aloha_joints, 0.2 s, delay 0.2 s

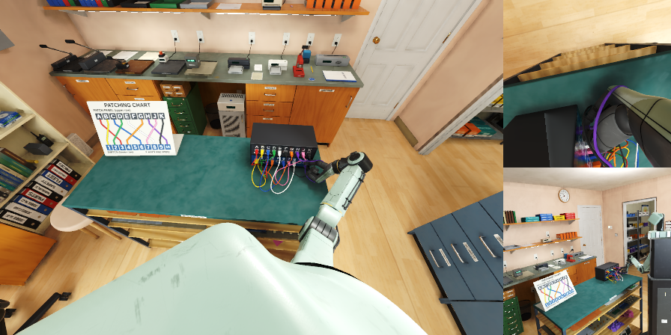R joints -20 36 70 41 -104 119, 606 391 917, -17 95 -25, -20 -28 -94, 0, tips 14 49 146, 23 71 150, 8 54 75, -14 51 68. Torso joints 633. Base. Head 59 52. Camera 68 62 1606, 32 53 -79, 86 -51 0
[-0.347, 0.625, 1.215, 0.721, -1.817, 2.085, 0.00, 0.014, 0.049, 0.146, 0.023, 0.071, 0.150, 0.008, 0.054, 0.075, -0.014, 0.051, 0.068, 0.633, 0.000, 0.000, 0.000, 1.030, 0.907]

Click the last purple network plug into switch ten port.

[-0.346, 0.608, 1.231, 0.737, -1.788, 2.064, 0.00, 0.022, 0.075, 0.135, 0.027, 0.037, 0.134, 0.008, 0.054, 0.076, -0.014, 0.051, 0.068, 0.633, 0.000, 0.000, 0.000, 1.029, 0.907]
